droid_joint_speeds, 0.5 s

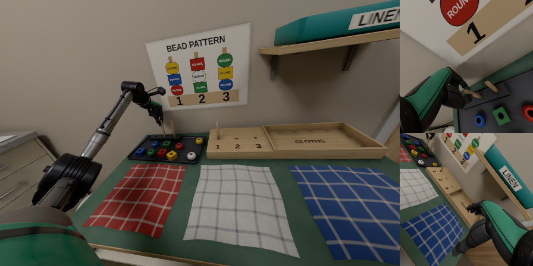R joints 99 55 -42 107 -89 92 -173, 515 -189 265, 9 0 -100, 74 67 7, 96, tips 15 -12 123, 21 106 124, 4 106 125, -13 107 122, -28 104 102. L joints 71 61 -20 71 48 -84 15, 610 573 112, -1 0 -100, -90 -44 1, 1, tips 15 -36 124, 16 -58 125, 7 -45 63, -10 -43 56, -22 -41 51. Torso joints 141. Base. Head 32 17. Camera 201 49 380, 71 50 -50, 50 -85 -14

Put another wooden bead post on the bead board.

[0.00, 0.00, 0.00, 0.00, 0.00, 0.00, 0.00, 0.00, 0.000, 0.000, 0.000, 0.000, 0.000, 0.000, 0.000, 0.000, 0.000, 0.000, 0.000, 0.000, 0.000, 0.000, 0.000, 0.16, -0.04, -0.03, -0.06, -0.05, -0.09, -0.05, 1.00, 0.000, 0.000, 0.000, 0.000, 0.000, 0.000, 0.000, 0.000, 0.000, 0.000, 0.000, 0.000, 0.000, 0.000, 0.000, 0.000, 0.000, 0.000, 0.000, 0.00, 0.00]
